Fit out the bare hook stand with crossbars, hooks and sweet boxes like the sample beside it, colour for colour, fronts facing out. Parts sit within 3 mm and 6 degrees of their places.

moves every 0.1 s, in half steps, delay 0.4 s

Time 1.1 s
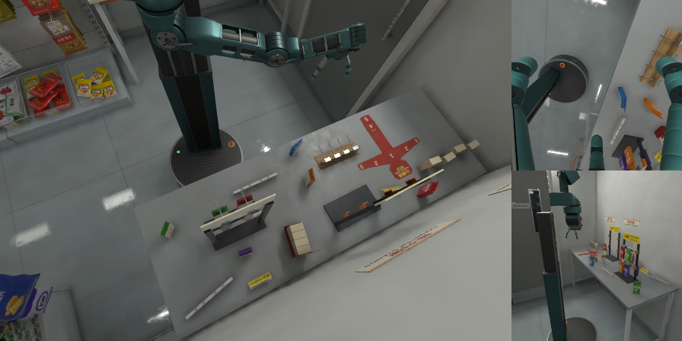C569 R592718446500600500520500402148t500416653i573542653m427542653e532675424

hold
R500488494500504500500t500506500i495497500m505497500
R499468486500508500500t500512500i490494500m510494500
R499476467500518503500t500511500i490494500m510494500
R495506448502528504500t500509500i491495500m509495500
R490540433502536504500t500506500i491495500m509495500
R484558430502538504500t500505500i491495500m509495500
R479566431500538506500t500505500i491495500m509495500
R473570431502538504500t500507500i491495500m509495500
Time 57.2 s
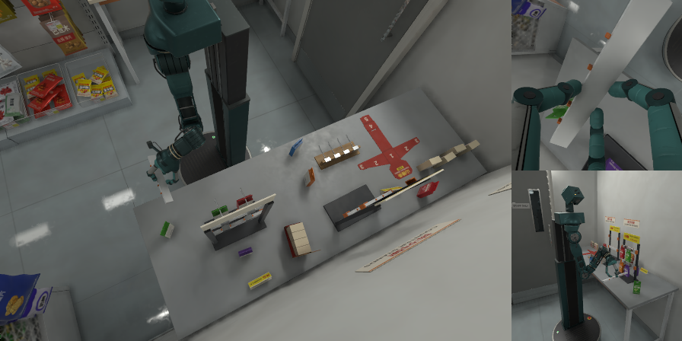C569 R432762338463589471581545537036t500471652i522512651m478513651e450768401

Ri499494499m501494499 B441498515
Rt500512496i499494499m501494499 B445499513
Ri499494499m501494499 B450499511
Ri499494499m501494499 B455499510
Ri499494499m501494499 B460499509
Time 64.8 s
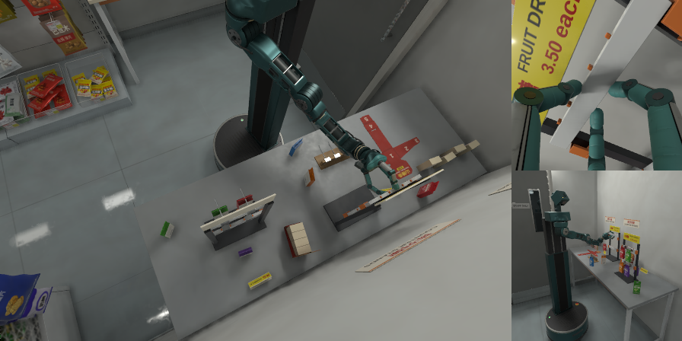C569 R641722319546495411504600497036t500471652i522512651m478513651e569714406

Ri499494499m501494499
Ri499494499m501494499
Ri498494499m501494499
Ri498494499m501494499
Ri499494499m501494499
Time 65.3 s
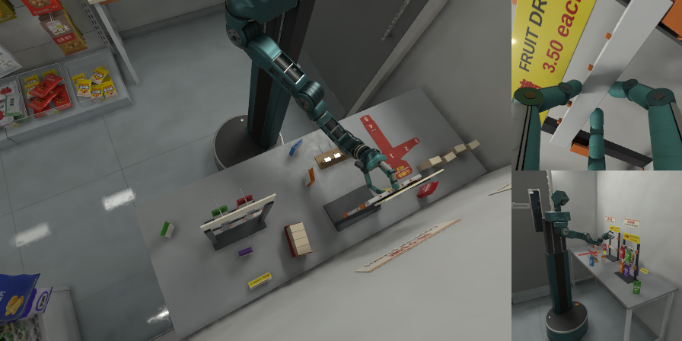C569 R641722320546495411504600497036t500471652i522513651m478513651e569712406

Ri499494499m501494499
Ri499494499m501494499
Ri499494499m501494499
Ri498494499m501494499
Ri498494499m501494499
Ri498494499m501494499
R504498499i498494498m501494499
R506498498i498494498m501494499e487542510
R500498500i499494498m501494499e475568519
R490492506i499494499m502494499e467586524
R482490514i499494499m502494499
R481490527i499494499m501494499
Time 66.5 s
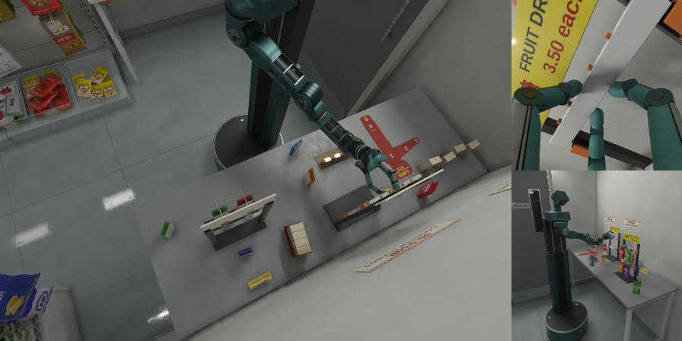C569 R642722319545495411504600497036t500471652i521512651m478513651e569713406

R481492544i498494499m501494499
R487496542i498494499m501494499
R492496523i498494498m501494498
Ri499494498m501494498
Ri499494498m501494498
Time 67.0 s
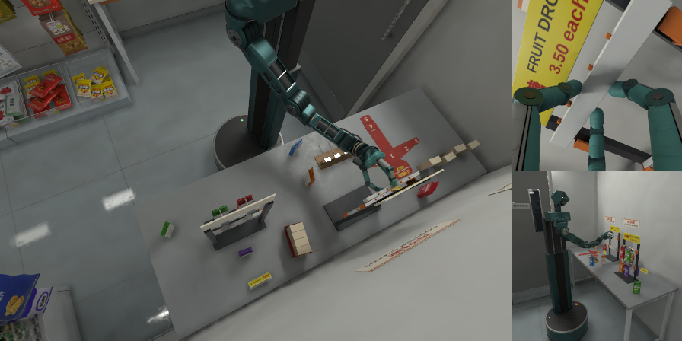C569 R639721323545496411504600497036t500471652i522513651m478513651e562732412

Ri499494499m501494499
Ri499494499m501494499
Ri499494499m501494499
R497498499i498494499m501494499 B500500501
Ri498494499m501494499 B500500502
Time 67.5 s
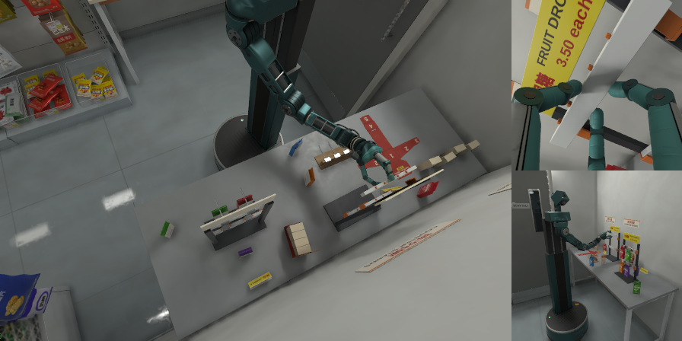C569 R638721327546495411504600497036t500471652i522512651m478513650e559739417

R497498497i498494499m501494499 B500500504
R495498498i499494499m501494499 B500500506
R492498497500502500500i499494498m501494499 B500500509
R489500494i498494498m501494499 B500500510
R488498490500504500500i499494498m501494499 B500500511
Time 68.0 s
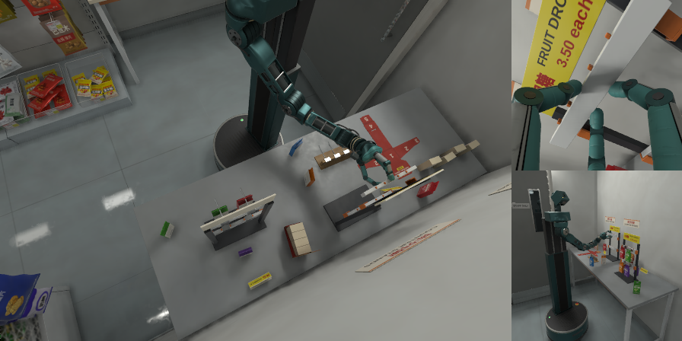C569 R638721327546495411504600497036t500471652i522512651m478513651e559739417

R482500485i499494499m501494499 B500500512
R479498484500504500500i499494499m501494499 B500500514
R477500483500504500500i499494499m502494499 B500500516
R476496481500506500500i498494499m502494499 B500500517
R474498477500506500500i498494499m501494499 B500500518
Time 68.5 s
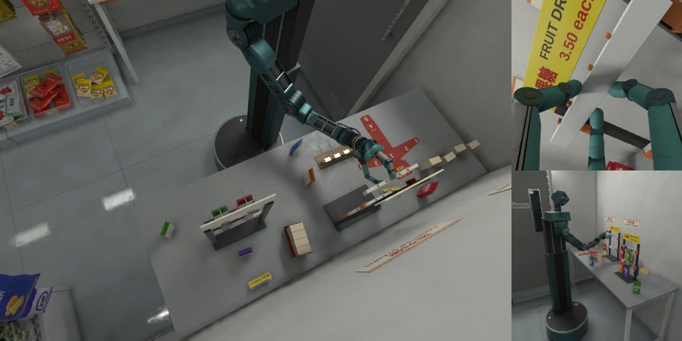C569 R640721329547495412504600497036t500471652i522512651m478513651e559740417

R469498474500506500500i499494499m501494499 B500500519
R467500472500506500500i499494499m501494499 B500500520
R465500471500508500500i499494499m501494499 B500500521
R463500471500508500500i499494499m501494499 B500500522
R461498469500508498500i498494499m502494499 B500500523
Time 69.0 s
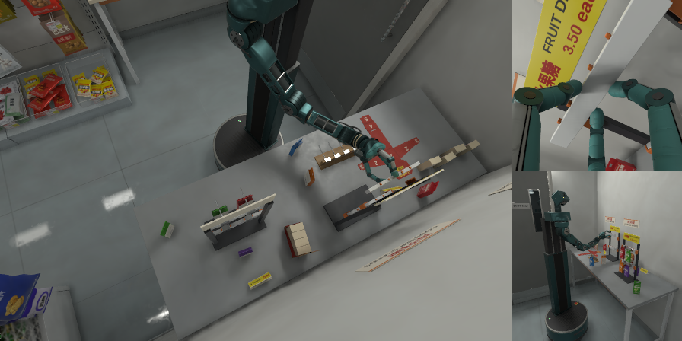C569 R642721331548496413504600497036t500471652i522512651m478513651e560741418

R459498466500510498500i498494498m502494498 B500500524
R459498464500510500500i498494498m502494498 B500500525
R456498462500510500500i499494498m501494498 B500500525
R454498461500508500500i499494499m501494499 B500500525
R453500461500510500500i499494499m501494499 B500500526
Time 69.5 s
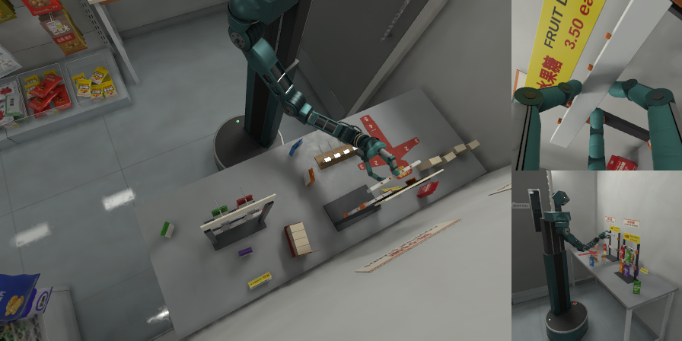C569 R643721332549495413505600498036t500471652i522512651m478513651e560742418

R454500460500510500500i499494499m501494499 B500500526
R455498459500510500500i498494499m502494499 B500500526
R453498459500510500500i498494499m502494499 B500500526
R452498460500510500500i499494499m501494499 B500500526
R451498459498510500500i499494499m501494499 B500500526
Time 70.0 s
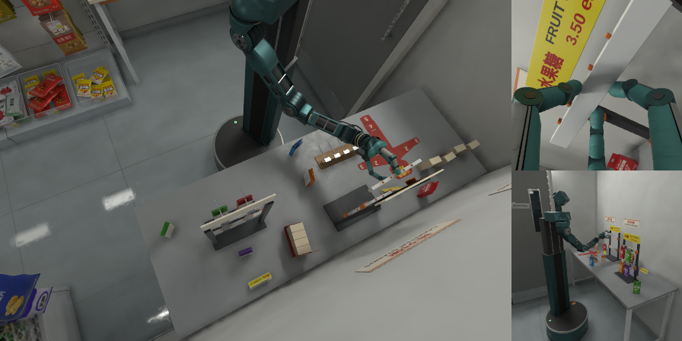C569 R644721333550496413505600498036t500471652i522513651m478513651e561744418

R452500458498510500500i499494498m501494498 B500500525
R453500459500512500500i499494498m501494498 B500500525
R454498461500510500500i499494499m501494499 B500500524
R454498460500510500500i499494499m501494499 B500500523
R455500461500510500500i499494499m501494499 B500500522
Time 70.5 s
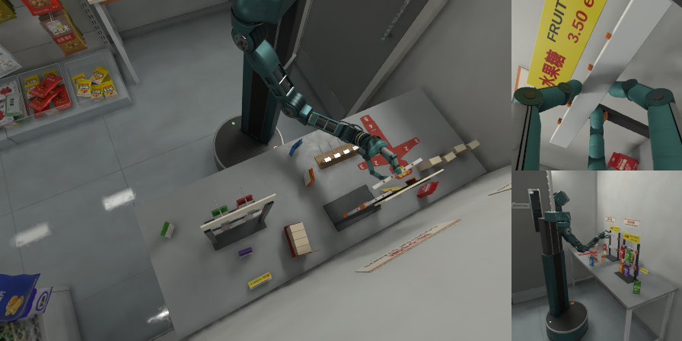C569 R645721333551495414504600497036t500471652i522513651m478513651e561746418

R457498462500510500500i498494499m502494499 B500500522
R458498466500508500500i498494499m502494499 B500500521
R460498467500508500500i499494499m501494499 B500500520
R461500466500508500500i499494499m501494499 B500500518
R463498466500508498500i499494498m501494498 B500500517
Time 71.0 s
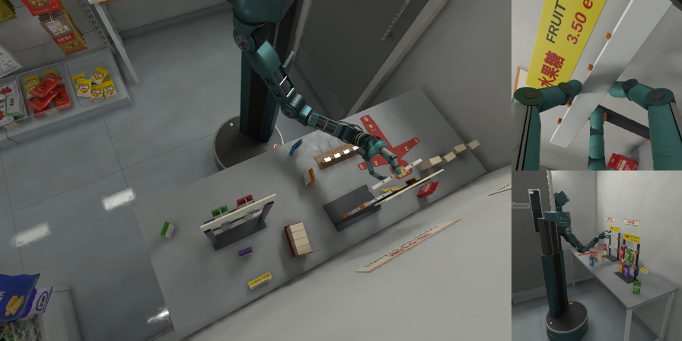C569 R644721333550496413504600497036t500471652i522513651m478513651e561747418

R465500470500508498500i499494498m501494498 B500500515
R467498474500508500500i499494499m501494499 B500500514
R469498476500508500500i499494499m501494499 B500500513
R473498476500506500500i499494499m501494499 B500500512
R477500480500504500500i498494499m502494499 B500500510
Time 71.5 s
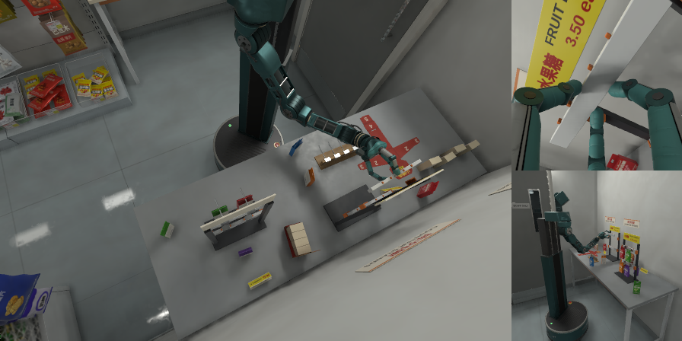C569 R644721332550496413505600498036t500471652i522512651m478513651e561748418

R479500482500504500500i498494499m502494499 B500500508
R479500482500504500500i499494499m501494499 B500500506
R482498485498504500500i499494499m501494499 B500500505
R488498490i499494498m501494498
R491498492500502500500i499494498m501494498 B500500502
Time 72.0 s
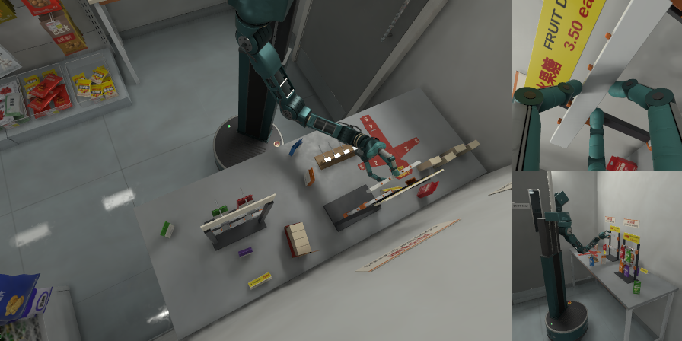C569 R642721331549496413505600498036t500471652i522513651m478513651e561749418

R491498494i499494499m501494499
R493498495500502500500i499494499m501494499
R493498497i499494499m501494499
Ri498494499m502494499
Ri498494499m502494499
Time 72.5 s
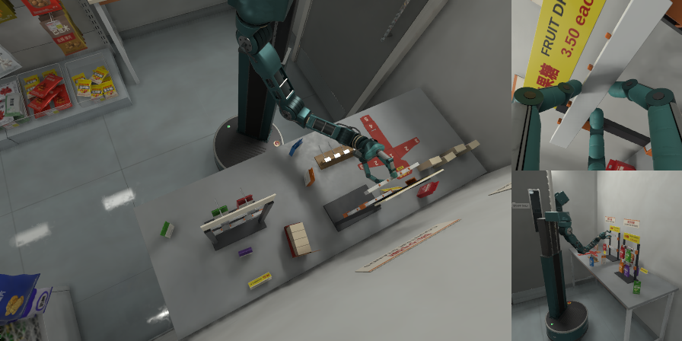C569 R641721329548496412505600497036t500471652i522512651m478513650e560750417

R500500500i498494499m501494499
Ri499494499m501494499
Ri499494498m501494498
Ri499494498m501494498
Ri499494498m501494498
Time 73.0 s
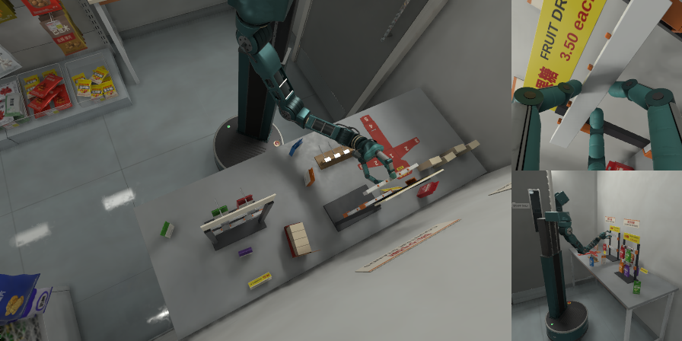C569 R640721329547495412505600497036t500471652i522512651m478513651e560750417

R500500492i499494499m501494499
R499502471500502500500i499494499m501494499
R502502458500504500500i499494499m501494499
R508502457i498494499m501494499
R512502468i498494499m501494499
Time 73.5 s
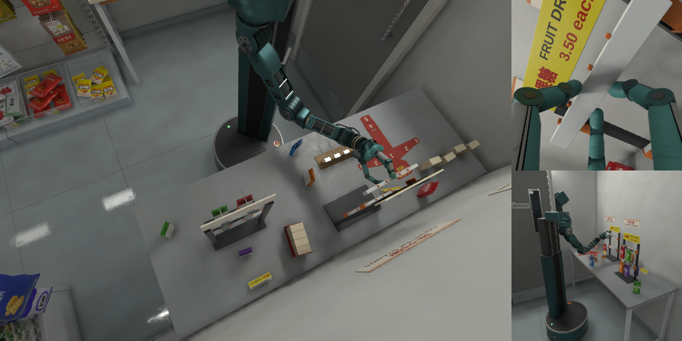C569 R640721329547495412505600497036t500471652i522512651m478513650e560750417

R510502479i498494499m501494499
R506502491i499494499m501494499
R503504496i499494499m501494499
R500506498i499494499m502494499
R500506500i499494499m502494499
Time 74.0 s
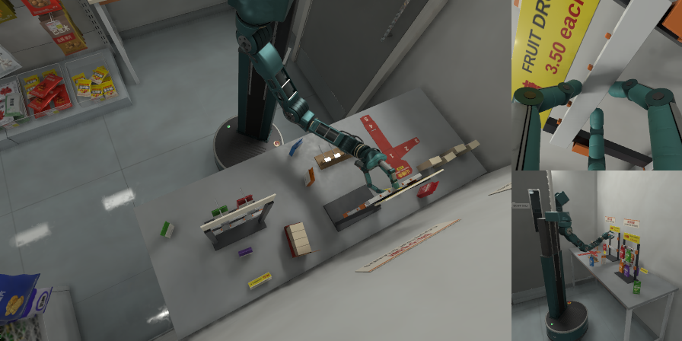C569 R641722319545496411504600497036t500471652i522512651m478513651e563744411

R498506498i499494499m501494499
R496504497i499494499m501494499
R494504497i499494499m501494499
R496508497i499494499m501494499
R498510500502500502500i499494499m501494499
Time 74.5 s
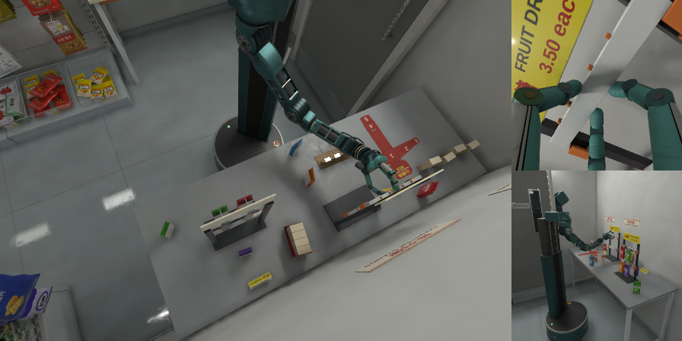C569 R642723319545495411504600497036t500471652i522512651m478513651e564742410

R498506500i499494499m501494499
Ri499494499m501494499
Ri499494499m502494499
Ri499494499m502494499
R500504500i499494498m502494498
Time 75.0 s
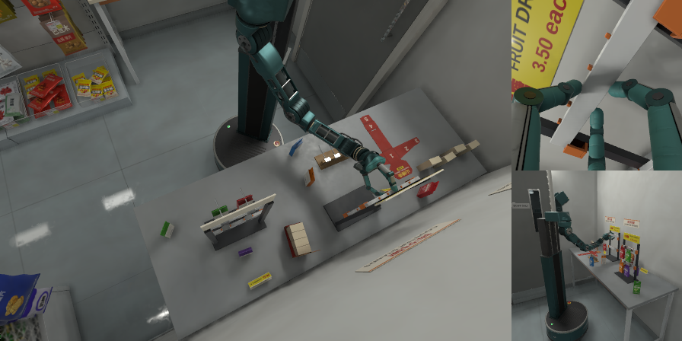C569 R641725318546497411503600498036t500471652i522513651m478513651e564743410

R500514500500500502500i499494498m502494498
R500520500501500504500i499494498m501494498
R500522502i499494499m501494499
R500520502502500502500i499494499m501494499
R500514502i499494499m501494499
R500506500i498494499m502494499
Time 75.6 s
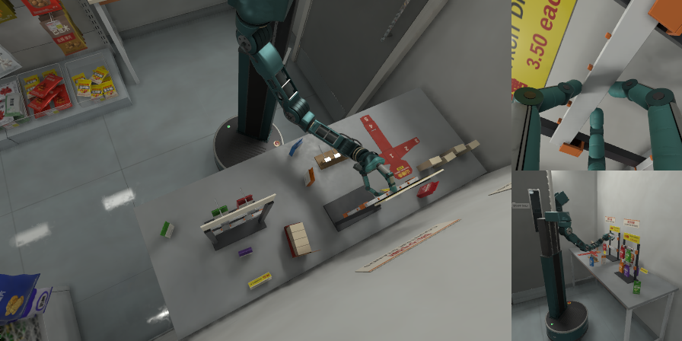C569 R641727318546497411502600498036t500471652i522512651m478513651e564743410

Ri498494499m502494499
Ri499494499m501494499
Ri499494499m501494499
Ri499494499m501494499
Rt500506498i499497499m501497499
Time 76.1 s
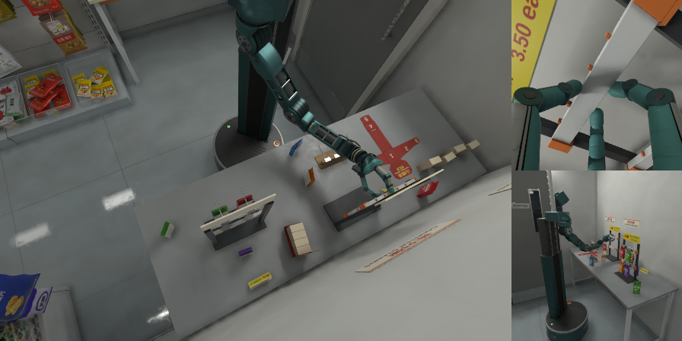C569 R641731318546498411501600499036t500471652i522512651m478513651e563743410

Rt500501500i500499500m500499500
Rt500499500i501500500m499500500
Rt500499500i502501500m498501500
Rt500498499i503501500m497501500
Ri503502500m497502500
Rt500495500i507504501m493504501
Rt500496500i509505501m492505501
Ri506504501
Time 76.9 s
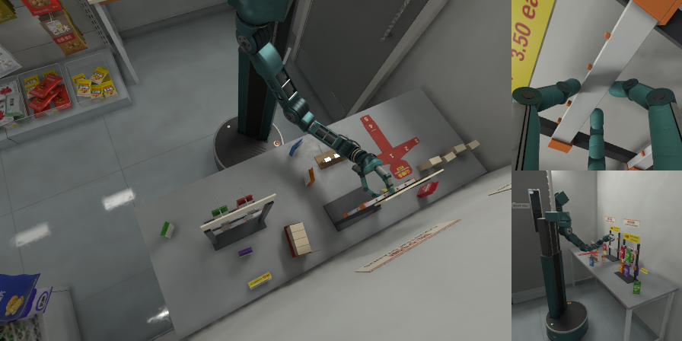C569 R641731319546499411501600499040t500468653i523513651m477513651e563743410

Rt500499500m497502500
R497502504
R494502511
R488498522
R482492533
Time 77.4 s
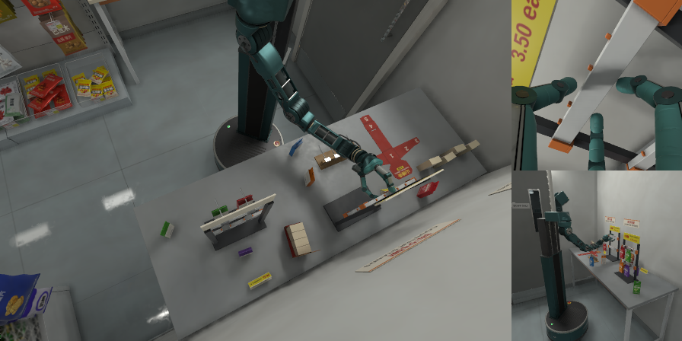C569 R641731319546498411501600499056t500464652i531518652m469518652e564743410

R480486539
R483474536m500500501
R487472526
R493484513
hold
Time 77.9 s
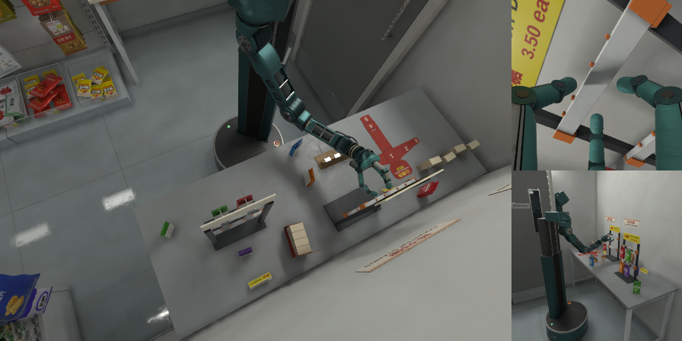C569 R639730324546499411501600499056t500464652i532518652m468518652e560748414

hold
hold
hold
R489496514505498493500t500504500i496498500m505497500
R478496528509496485500t500510500i491495500m510494500
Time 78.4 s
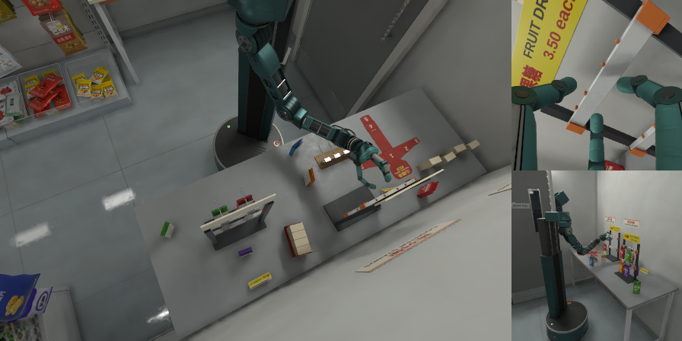C569 R637726328546499411501600499056t500464652i532518652m468518653e557752418

R475500534514490478500t500511500i490494500m511494500
R478504528517488473500t500512500i490494500m511494499
R481508523520486469500t500512500i490494500m511493499
R485510517520486469500m504498500
R485512515520486469500t500503499i495497498m505497498
R485510514518486469500t500501500i498499500m501499500
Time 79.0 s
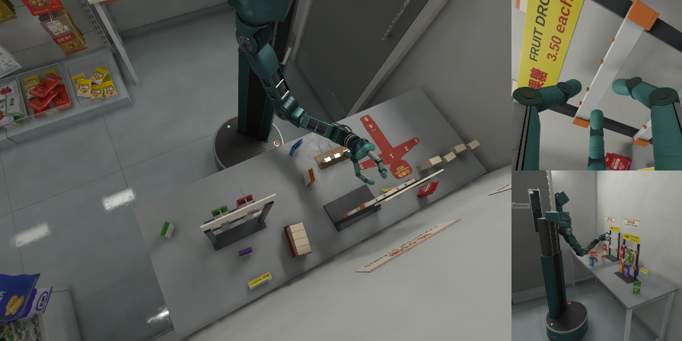C569 R633726332549500413510599505040t500472652i525514652m476514653e554755421

R485510514518486469500i499500500
R487508514520488469500t500504499i496498499m504498499
R487510514520488469500t500501500i499499500m501500500
R489510514520488469500t500501500i499499500m501499500
R488510512518488467500t500503499i496498498m504498498
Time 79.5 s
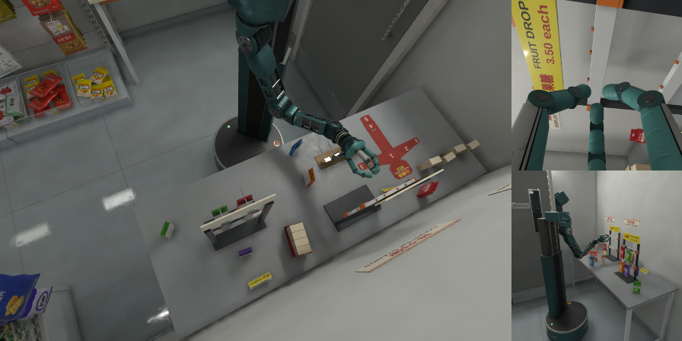C569 R630728338560499420534591525018t500483652i515509651m485508651e549760425

R488508512518488467500t500499500i500500501m499500500
R487510514520488469500t500503499i496498499m504498499
R487510514520488469500t500500501i501501502m499501502
R489510514520488467500t500501500i499499499m501500500
R488510512520490467500t500504498i495497497m505497497
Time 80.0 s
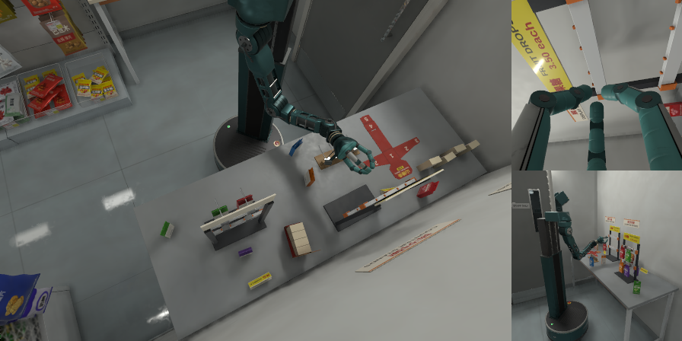C569 R627730341568494426554572544013t500485652i513507652m487507651e545762428

R488510512520490469500t500499501i501501501m499500501
R487510514520490469500
R489510516520490467500
R489512516520490467500
R489514516520490469500
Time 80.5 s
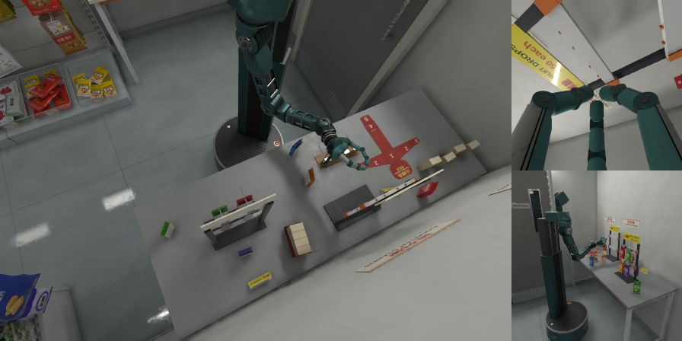C569 R624733345572487432565545561008t500487651i510506651m490506651e541764431

R489514516522490470500
R492516519522490470500
R492516519522490470500
R492516521524492470500
R492518521524492470500
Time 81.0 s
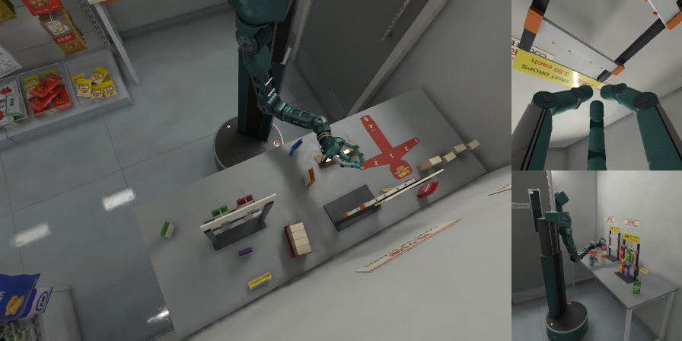C569 R621735349573477436568513572012t500486653i512507653m488507653e537766434

R496520524524490470500
R496520524524490472500
R495522526526490472500
R495520526523492474500
R497514516515494483500
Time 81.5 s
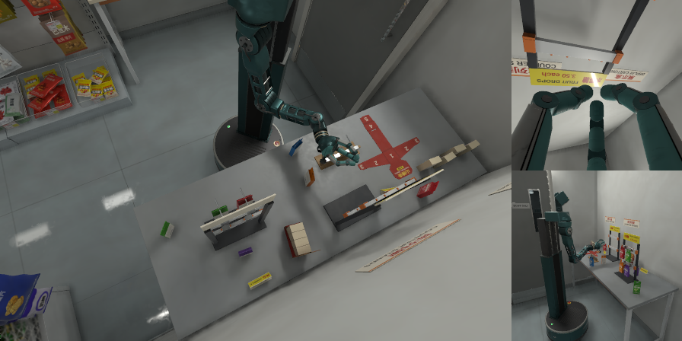C569 R618740354571471436561480577012t500486653i512507653m488507653e533768438

hold
hold
hold
hold
R498508512510496490500
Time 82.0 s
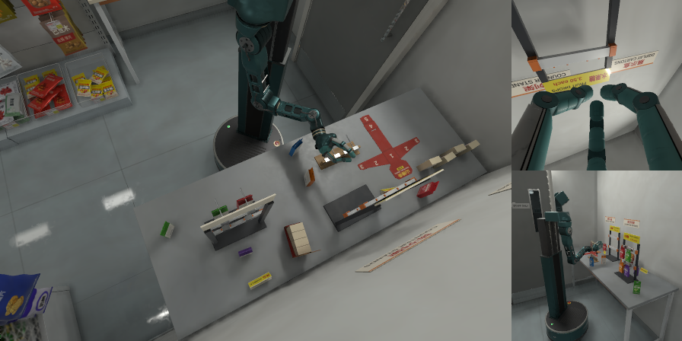C569 R617744360569467435547452574012t500486653i512507653m488507653e529769441

R498518524521494477500
R496524530528492473500
R497522528528492473500
R497522528528492473500
R497522528528492473500
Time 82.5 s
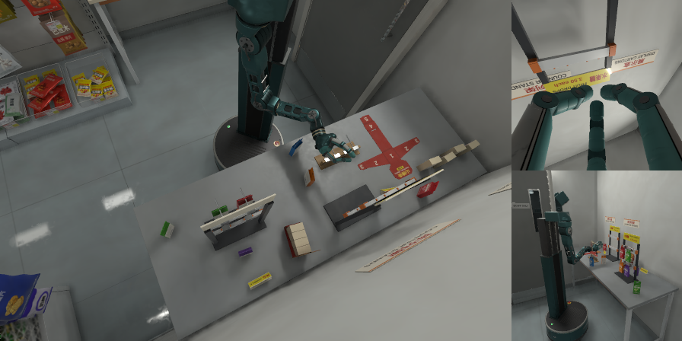C569 R617745360569467435545449574012t500486653i512507653m488507653e529769441

R495522528528492473500
R495522528529494475500
R495522528529494475500
R493520525529496475500
R492522523529496473500
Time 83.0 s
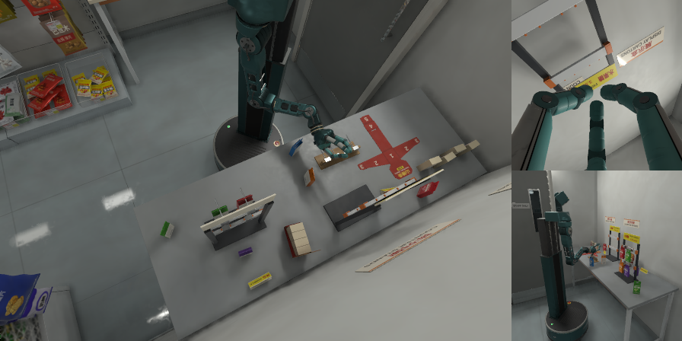C569 R616751368565466432524424560012t500486653i512507653m488507653e524770445

R492520523529498473500
R490520522529498475500
R490520521529500475500
R488520518529500475500
R488522518531500475500
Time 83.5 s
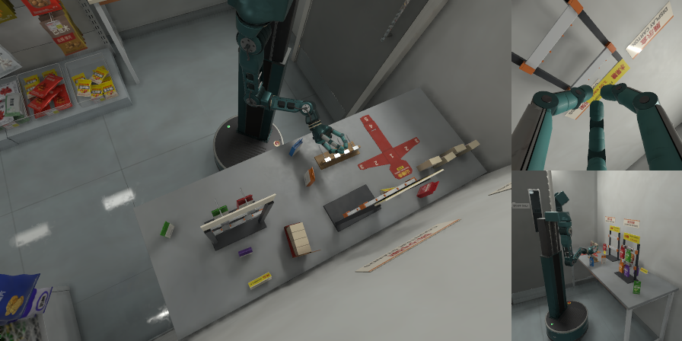C569 R615757374560470426502408539012t500486653i512507653m488507653e520770447

R489522516531502475500
R489520516531502477500
R489522516531502477500
R486524518531502477500
R489524516533504478500
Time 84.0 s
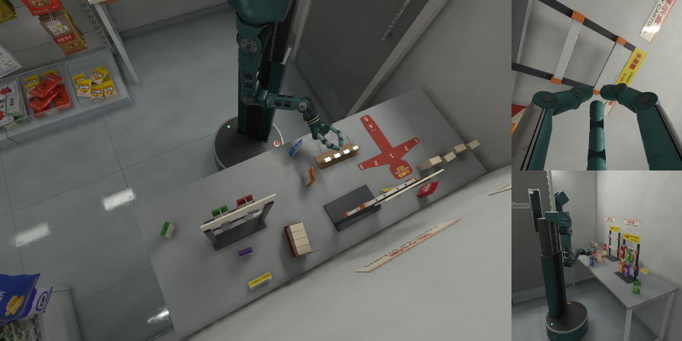C569 R612762379554478419480403513012t500486653i512507653m488507653e515771449

R489526516532504480500
R489528516532506480500
R489530516532506480500
R491532517534506480500
R491534515534506482500
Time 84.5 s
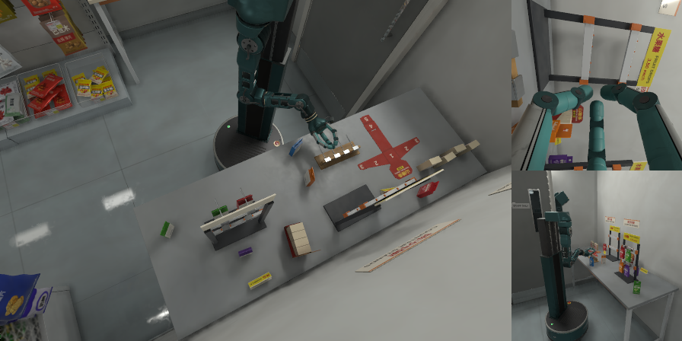C569 R608768383549491413460409487012t500486653i512507653m488507653e511771450

R493538513534506482500
R497542507532506482500
R498546500525506486500
R501542492518504491500
R501528492509502496500
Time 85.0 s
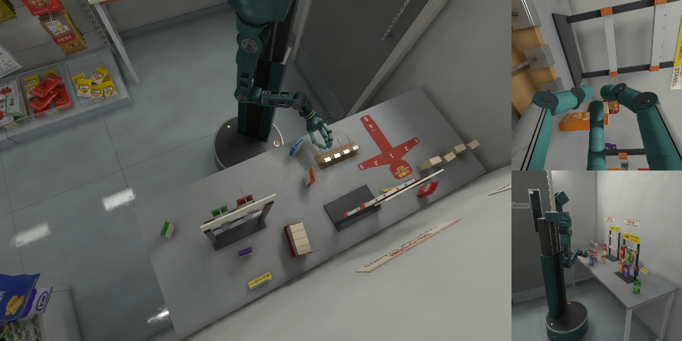C569 R606777388544509410444425465012t500486653i512507653m488507653e508770451

hold
hold
hold
R506516491
R512532480502500500500
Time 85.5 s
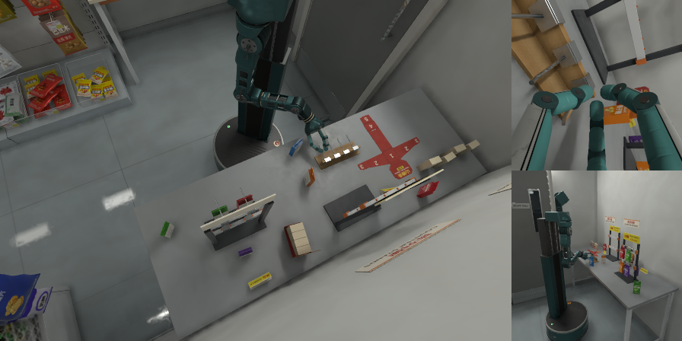C569 R605787387541522412434440454012t500486653i512507653m488507653e508770451

R512538478
R510530481
R507524487
R506514491
R503506494
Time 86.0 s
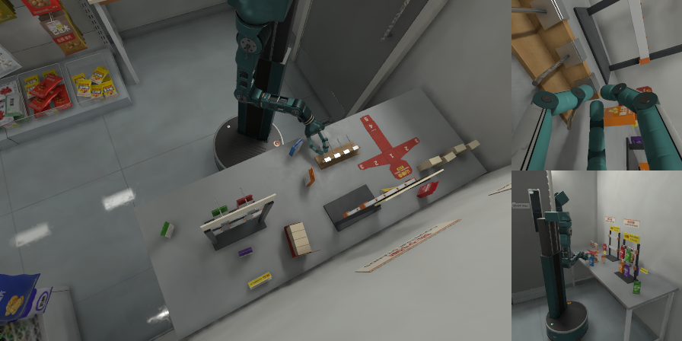C569 R606791386541523412434440454012t500486653i512507653m488507653e509770451

R500502498
hold
hold
hold
hold
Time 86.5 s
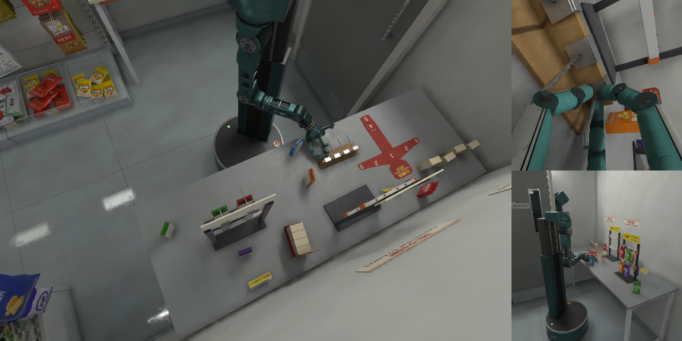C569 R608796382541523412434440454012t500486653i512507653m488507653e512771450

R500502500
hold
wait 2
Rt500506500i495497500m505497500
hold
Rt500506500i495497500
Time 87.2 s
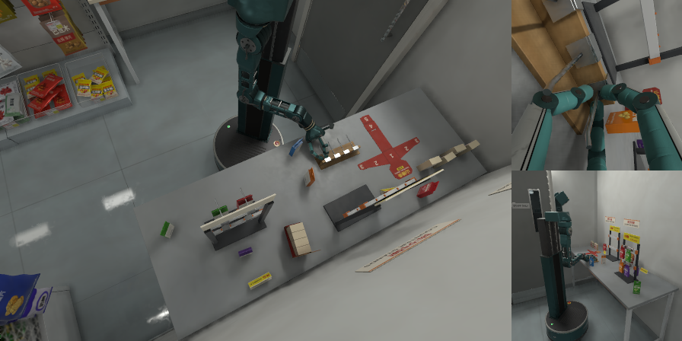C569 R608796382541523412434440454012t500486653i512507653m488507653e512771450

Rt500506499i494497499m505497499
Rt500503498i495497497m504497497
Rt500507496i490494494m509495494
R500500500t500510493i486492490m514492490
Rt500511494
hold
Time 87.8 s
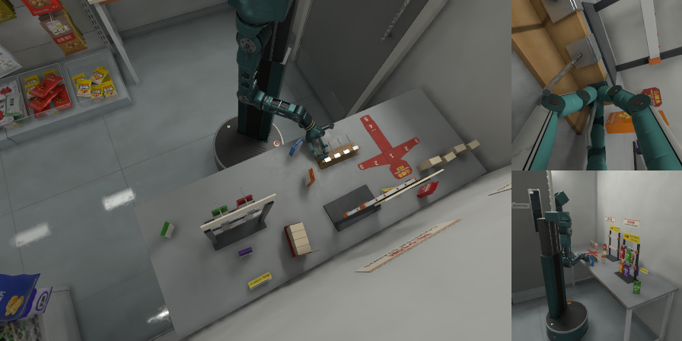C569 R608796382541523412434440454001t500492653i508505654m492505653e512771450

R500498502
R500496502496500499500
R500492502491500496500
R500488502487500495500
R500482500487500493500
R500478500487500493500
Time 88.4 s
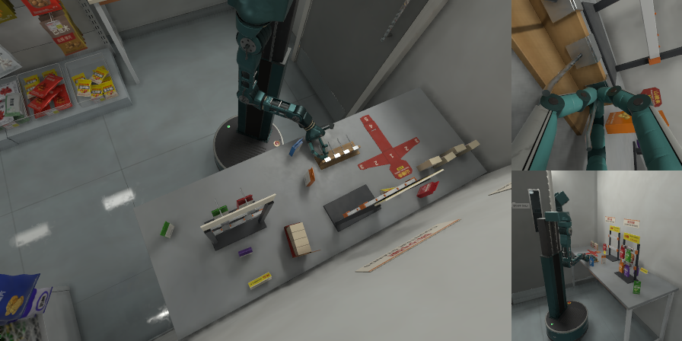C569 R608796382541523412434440454000t500492652i507504652m493504652e512771450

R500472500487500493500
R500468500489500496500
R500462500493500497500
R500456500
R505442493500500498500
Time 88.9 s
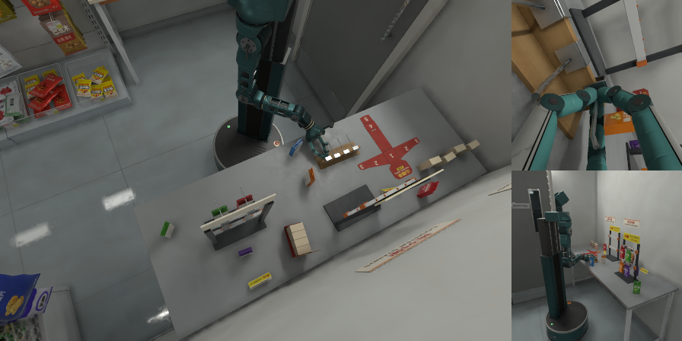C569 R608793382542512410432439460000t500492652i507504652m493504652e511771451

R518426481506504499500
R536424462511506498500
R553442443515508497500
R564462429516508499500
R569472425518506503500
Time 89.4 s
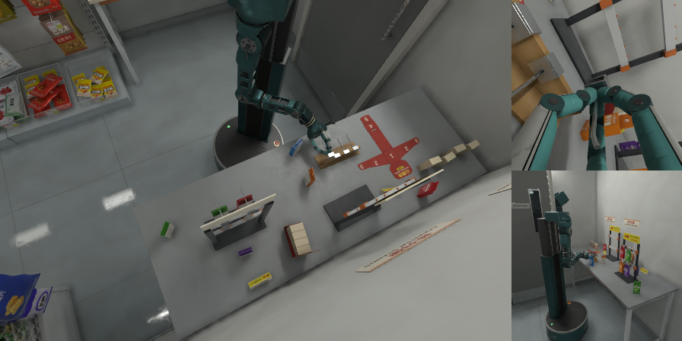C569 R609782382542506410430439463000t500492652i507504652m493504652e510771451

R567474425515502507500
R565474425513500508500
R563472422512498512500
R561466424512494514500
R559462424514490515500
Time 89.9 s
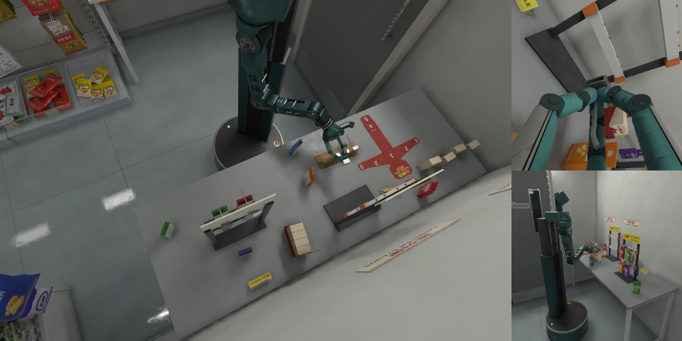C569 R622768367537518409428444460000t500492652i507504652m493504652e531768441

R555456423516488513500
R554458421517488509500m512492493
R552468418513490505500
R543484425510492502500
R530498438
